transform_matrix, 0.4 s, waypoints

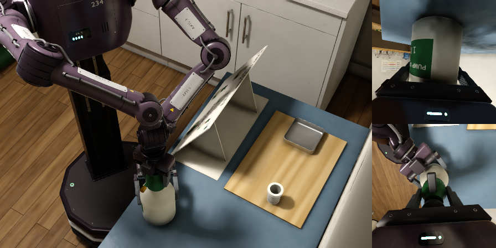R 528 30 204, 0 0 -100, 80 61 0, 60. L 533 29 89, 90 -29 -34, 30 95 0, 106. Base. Camera 1304 -225 1487, -56 26 -79, 42 91 -1
right matrix: -0.605 0.796 -0.002 0.528 0.796 0.605 -0.005 0.030 -0.003 -0.004 -1.000 0.204; gripper: 0.060
left matrix: -0.324 0.304 0.896 0.533 0.103 0.953 -0.286 0.029 -0.940 -0.001 -0.340 0.089; gripper: 0.106
base: 0.000 0.000 0.000

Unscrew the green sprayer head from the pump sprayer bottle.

right matrix: -0.886 0.464 0.001 0.528 0.464 0.886 0.001 0.030 -0.001 0.001 -1.000 0.208; gripper: 0.051
left matrix: -0.327 0.308 0.893 0.533 0.107 0.951 -0.289 0.028 -0.939 0.001 -0.344 0.089; gripper: 0.096
